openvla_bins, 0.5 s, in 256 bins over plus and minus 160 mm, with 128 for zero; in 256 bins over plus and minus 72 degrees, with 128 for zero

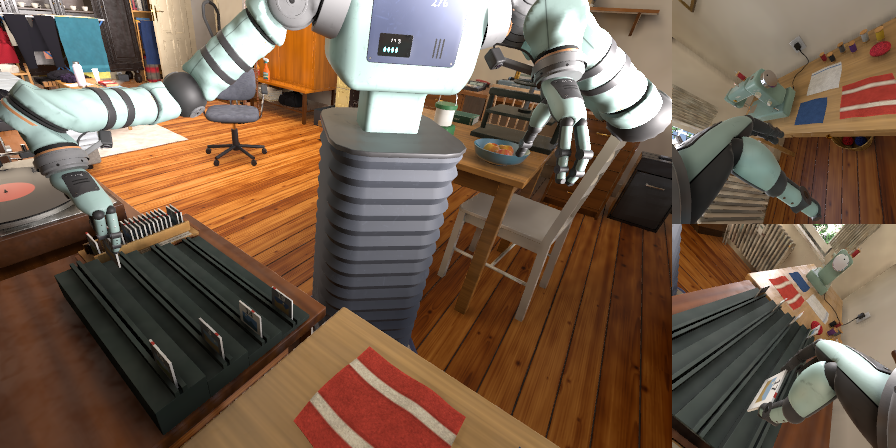R -373 24 544, -15 82 56, 76 45 -47, 30, tips 13 10 104, 12 68 105, 5 38 53. L 300 -89 487, -7 85 53, -13 -53 84, 81, tips 13 10 103, 18 -89 104, 3 -90 105. Base. Camera 1217, 7 -85 -52

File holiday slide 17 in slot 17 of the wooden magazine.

80 94 183 131 126 132 48 128 128 128 128 128 128 128 128 128 128 128 128 128 128 128 255 128 128 128 128 128 128 128 128 128 128 128 128
